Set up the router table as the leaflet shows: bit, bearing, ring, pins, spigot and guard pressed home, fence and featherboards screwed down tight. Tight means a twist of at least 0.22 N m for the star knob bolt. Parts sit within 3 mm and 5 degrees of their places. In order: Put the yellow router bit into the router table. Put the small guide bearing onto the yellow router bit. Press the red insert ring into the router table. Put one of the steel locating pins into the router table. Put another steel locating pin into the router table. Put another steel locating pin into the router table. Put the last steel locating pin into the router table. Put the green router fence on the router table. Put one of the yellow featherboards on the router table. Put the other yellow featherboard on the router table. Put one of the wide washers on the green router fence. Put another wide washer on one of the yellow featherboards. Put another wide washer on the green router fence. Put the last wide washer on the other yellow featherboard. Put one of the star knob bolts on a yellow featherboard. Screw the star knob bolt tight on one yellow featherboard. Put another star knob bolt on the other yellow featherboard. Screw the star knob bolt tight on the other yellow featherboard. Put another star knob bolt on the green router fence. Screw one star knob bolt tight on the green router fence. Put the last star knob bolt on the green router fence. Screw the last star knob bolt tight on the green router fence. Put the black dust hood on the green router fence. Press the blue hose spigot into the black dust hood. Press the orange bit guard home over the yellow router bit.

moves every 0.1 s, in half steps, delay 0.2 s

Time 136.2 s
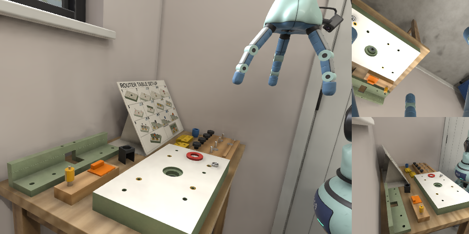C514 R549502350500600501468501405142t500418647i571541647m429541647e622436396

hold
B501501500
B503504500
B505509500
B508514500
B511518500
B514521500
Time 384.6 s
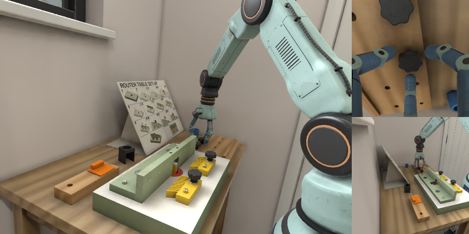C514 R537572464500600500459500591046t500469647i527515647m473516646e555454399

hold
Rt500505500i495498500m503498500
hold
Rt500505500i495497500
Rt500505500i495497500m503498501
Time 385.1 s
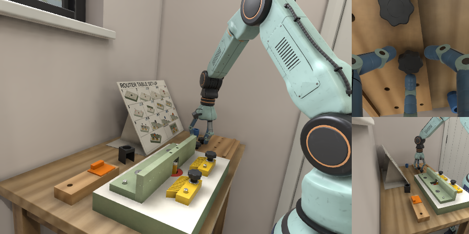C514 R537572464500600500459500591043t500471647i525514647m474515646e555455399

Rt500505500i495497500m503498501
Rt500505500i495497500m504498500
Rt500499500i500500499m505497500
Rt500503499i496497498m504498499
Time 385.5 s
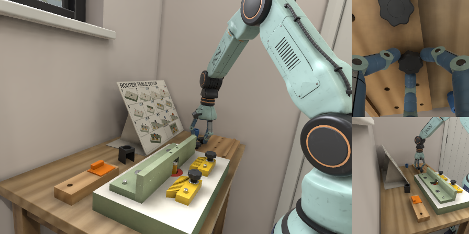C514 R537572464500600500459500591033t500476647i521512647m477513647e555455399

Rt500508497i489493495m509494496
Rt500512495i485492493m512493494
R500490500i486492494
R500472500m511494495
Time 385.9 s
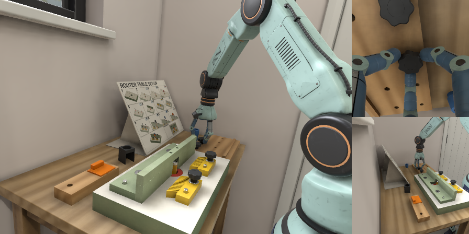C514 R537572464500600500459500591031t500476647i520511647m479512647e555455399

R500454498t500510496
R497442492
R486436475500490500500
R470438446500474500500
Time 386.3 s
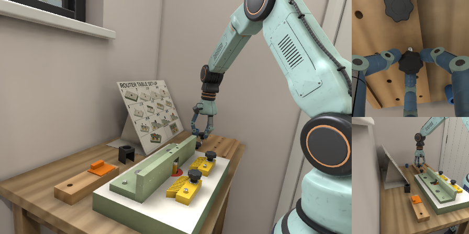C514 R537564464500600500459500591031t500477646i519512647m479512647e556452396

R456448423500458498500
R449466414498448498500t500511496i487491494m512493494
R447480410498442500500t500512495i485490492m514492493
R447486408498438500500t500513495i484489492m515491493
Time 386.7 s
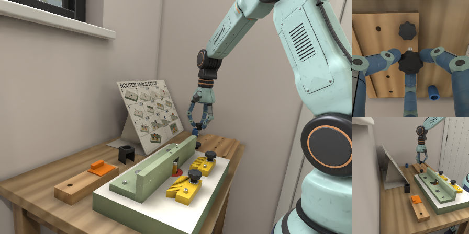C514 R529552451500600501439499579030t500477646i519512647m479512647e557445384

R446488404498432500500t500514494i483488491m516491492
R446490406498428500500
R446492406500424500500i483489491
R446492406500424500500
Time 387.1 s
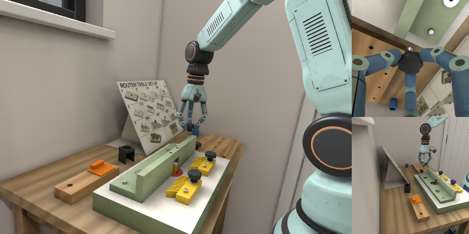C514 R517549431500600500409500541030t500477646i520511647m480512646e558440371

R446490406498426500500
R447490408496426500500m514490493
R447490408498428500500
R444490406498430502500
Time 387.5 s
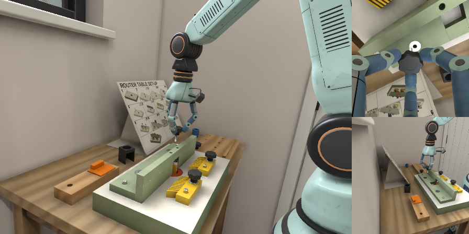C514 R506547410501600501401501485030t500477646i520511647m480512646e560437362

R444492404498436502500
R446494406498442500500
R449500412498450500500
R453512419498458500500
